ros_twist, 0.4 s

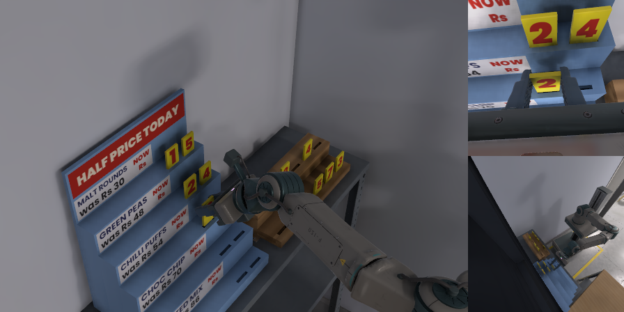R 668 347 203, 77 10 -63, 13 -99 -1, 35. Camera 1 970 1121, 52 -55 -65, -72 -69 0

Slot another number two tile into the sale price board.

twist: {linear: {x: 0.001, y: 0.001, z: -0.042}, angular: {x: 0.00, y: 0.00, z: 0.00}}
gripper: {position: 0.000}
